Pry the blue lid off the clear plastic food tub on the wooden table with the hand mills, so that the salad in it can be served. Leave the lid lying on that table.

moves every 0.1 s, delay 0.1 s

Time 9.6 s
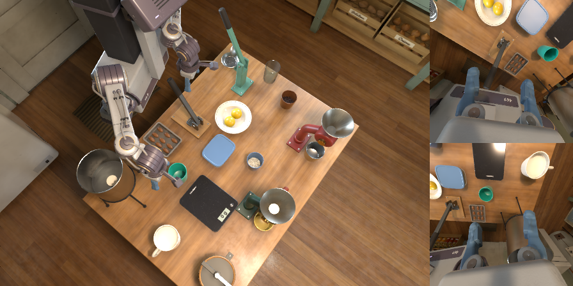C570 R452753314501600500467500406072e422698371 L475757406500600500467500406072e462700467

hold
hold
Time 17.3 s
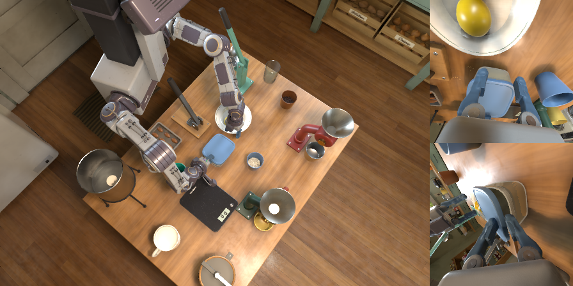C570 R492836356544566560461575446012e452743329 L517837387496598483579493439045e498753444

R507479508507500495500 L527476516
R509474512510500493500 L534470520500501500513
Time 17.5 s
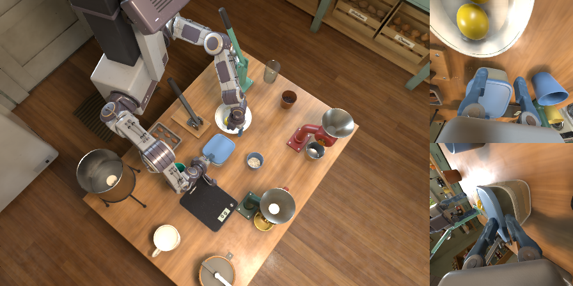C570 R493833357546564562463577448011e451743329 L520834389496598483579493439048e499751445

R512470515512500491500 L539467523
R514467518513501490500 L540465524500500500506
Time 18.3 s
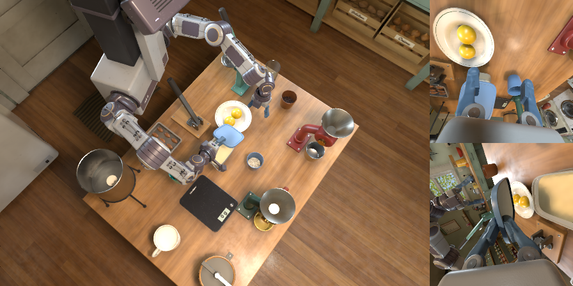C570 R507809371558542570473591467002e448736329 L545811404495598482579493439072e500743450

R560491530499508501500 L516486510
R562500529499508501500
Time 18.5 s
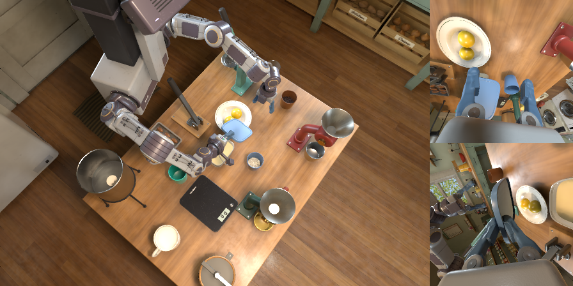C570 R517806376560543567471590468002e451734333 L549808407495598482579493439072e499743450

R562509528499509500500 L503498502
R561515526499509500500
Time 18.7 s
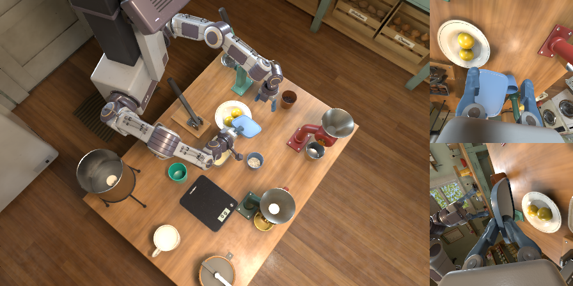C570 R527806380562544564469590469002e456735338 L551807407496598483579493439072e499744449

R560523525499509501500
R557529522498509501500
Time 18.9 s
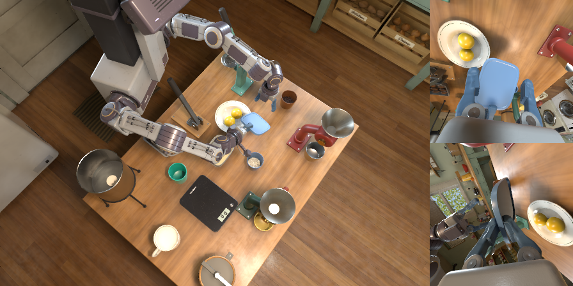C570 R537809385565545561467589470002e461739343 L551807408496598483579493439072e499744449

R551534519498509501500
R543537515499509500500
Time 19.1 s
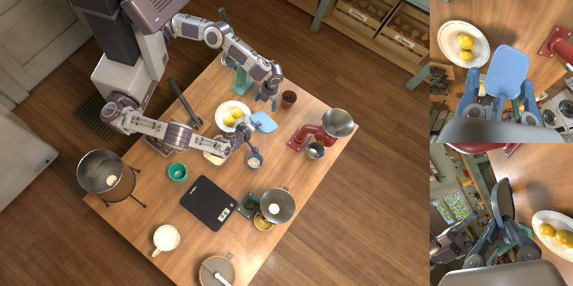C570 R547814388567546558465589470002e465746348 L551807408496598483579493439072e499744449

R533538510499508500500
R523538506499507501500
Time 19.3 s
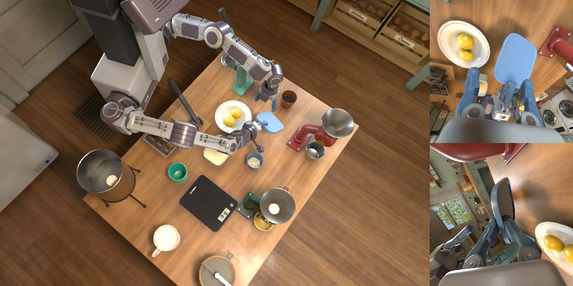C570 R554820391570546555463589472002e469755352 L551807408496598483579493439072e499744449

R508539498496505505500
R493540492493503509500
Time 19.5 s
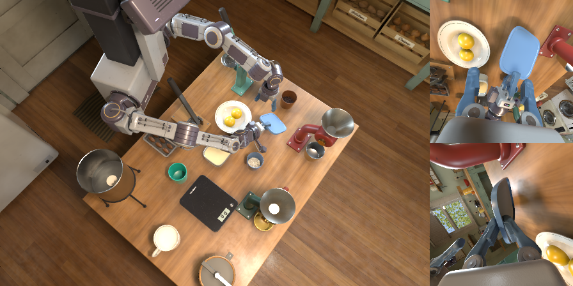C570 R557826392571547552462588472002e470763356 L551807408496598483579493439072e499744449

R484539488491501511500
R481538487491500513500
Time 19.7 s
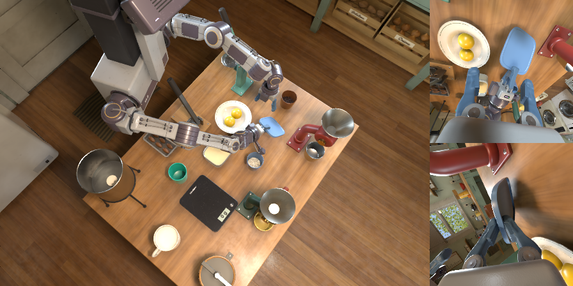C570 R556832391570552549457585470003e470766357 L551807408496598483579493439072e499744449

R483539489490500514500
R486538492490500514500
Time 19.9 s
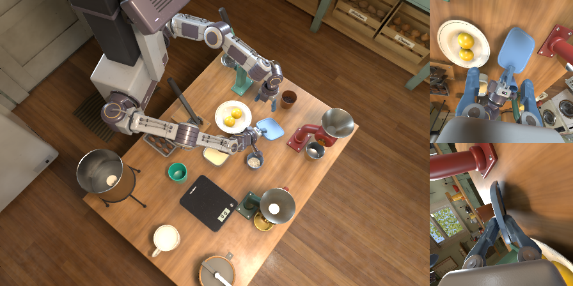C570 R553837388566558547453581466005e470767357 L551807407496598483579493439072e499744449

R489534494491500513500
R492530497492500512500
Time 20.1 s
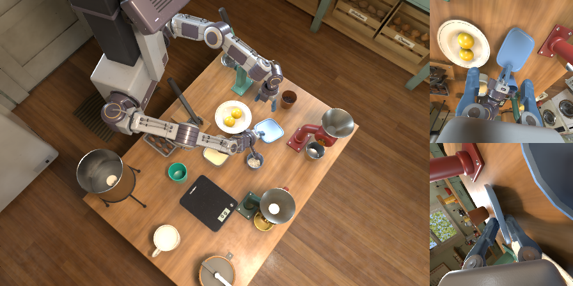C570 R551843386563564544448577463009e470768357 L551807407496598483579493439072e499744449

R496521500
hold
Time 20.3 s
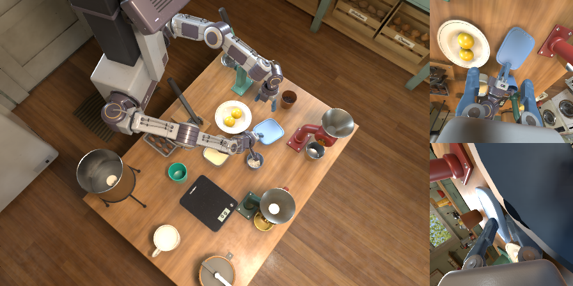C570 R550847386560568542444573460013e470770358 L551807407496598483579493439072e499744449

hold
hold
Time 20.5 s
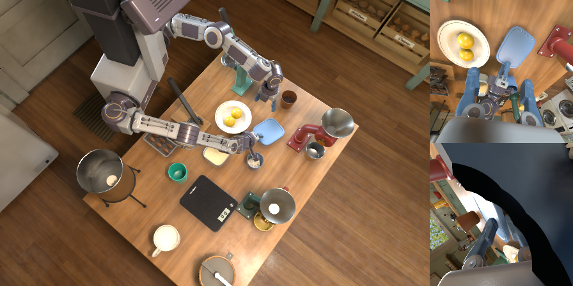C570 R550848386559570541443572460013e470771359 L551807407496598483579493439072e499744449

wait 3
L500500501
hold
hold
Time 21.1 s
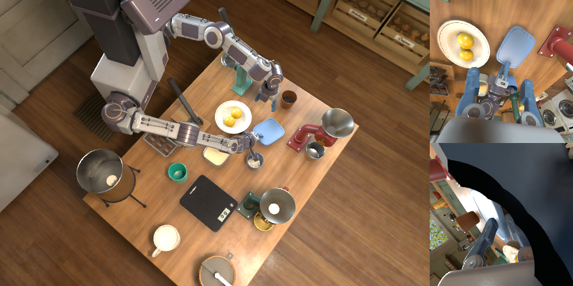C570 R550848386559570541443572460013e470771359 L551807408496598483579493439072e499744449

R499504501498500503514
R499504501498500503511
R499503501 L500500501
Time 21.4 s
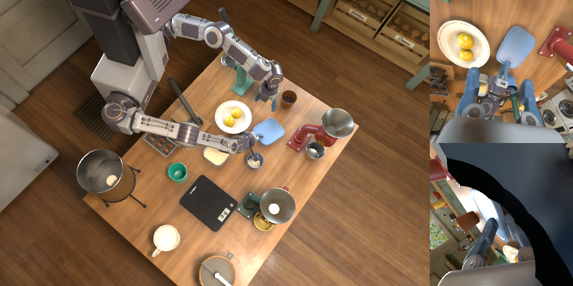C570 R550848386559570541443571459013e470771360 L551807408496598483579493439072e499743449

hold
hold
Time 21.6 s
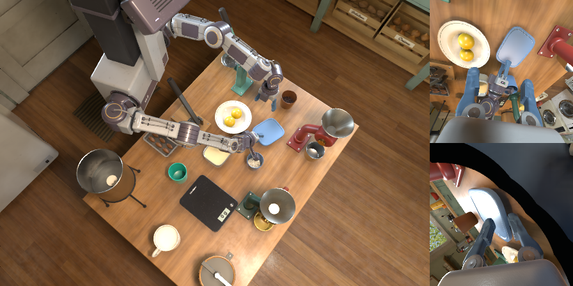C570 R549849386558571540442570459026e470772360 L551807408496598483579493439072e499743449

R496500498
R492500496
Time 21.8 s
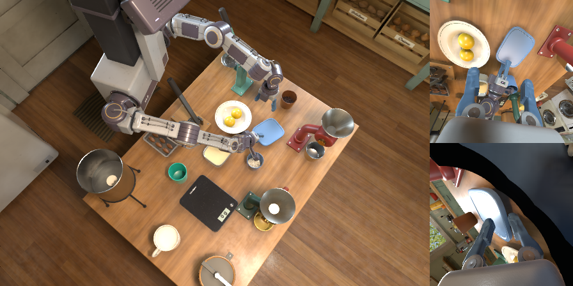C570 R549849386557572540441570458024e470771360 L551807408496598483579493439072e499743449

R489499493
R488496491
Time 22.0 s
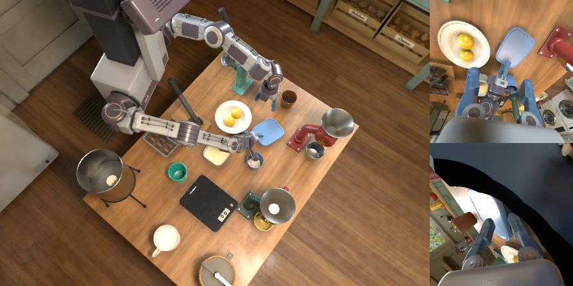C570 R548849385557572539441569458024e470770360 L551807408496598483579493439072e499743449

R487485491
R488472491500500500526
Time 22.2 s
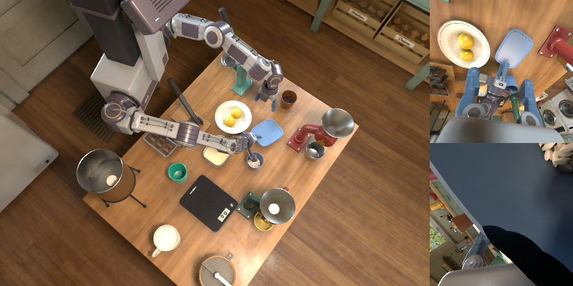C570 R546849384557572539441569458024e470768358 L551807408496598483579493439072e499743449

R489459493
R491454494501500501540e495452495
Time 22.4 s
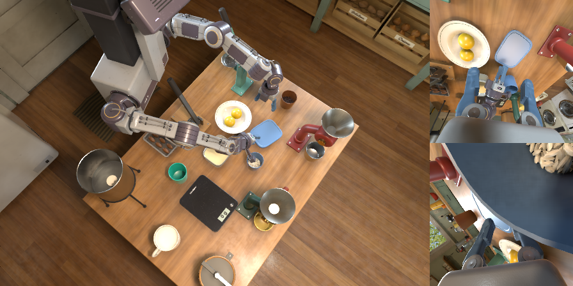C570 R544845383557572539441569458024e470762356 L551807408496598483579493439072e499743449

R493458496501500501540
R496468497500500501540
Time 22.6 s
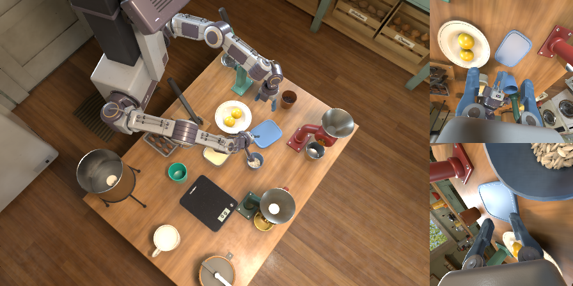C570 R543838382557572539441570458030e469754355 L551807408496598483579493439072e499743449

R498480498500499500534
hold
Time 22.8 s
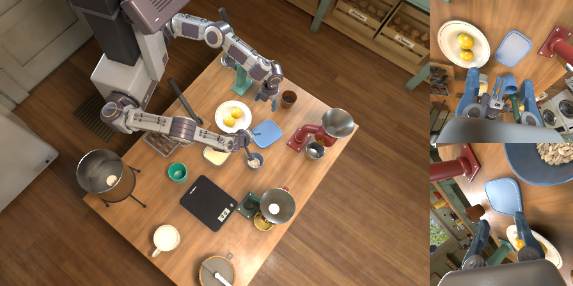C570 R542832381557572540441570459047e468748355 L551807408496598483579493439072e499743449

hold
hold
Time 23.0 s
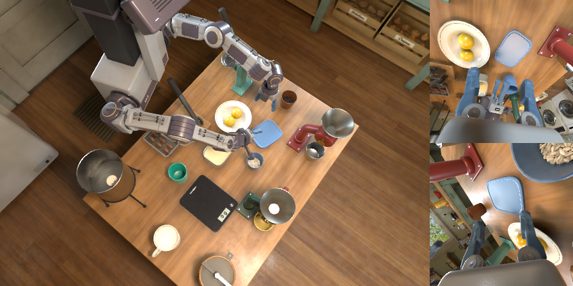C570 R541829381557572540441570458065e468746355 L551807408496598483579493439072e499743449

hold
hold
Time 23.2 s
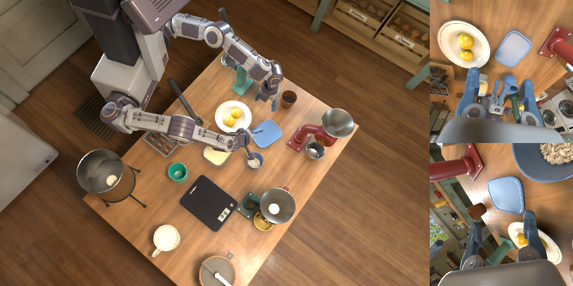C570 R541829381557572540442570458072e468746355 L551807408496598483579493439072e499743449

hold
hold
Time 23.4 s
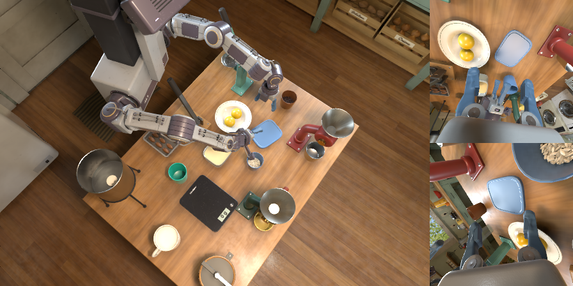C570 R541829381557572540442570458072e468746355 L551807408496598483579493439072e499743449

hold
hold
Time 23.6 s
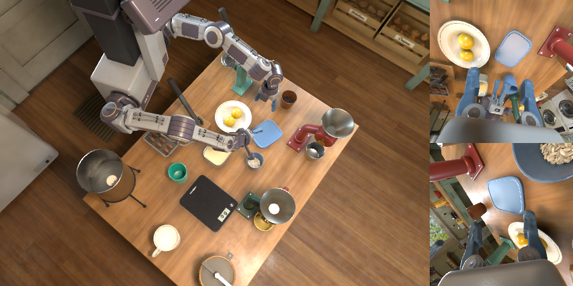C570 R541829381557572540442570458072e468746355 L551807408496598483579493439072e499743449

hold
hold
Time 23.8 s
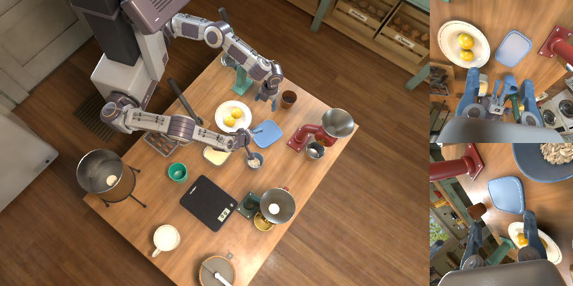C570 R541829381557572540442570458072e468746355 L551807408496598483579493439072e499743449

done
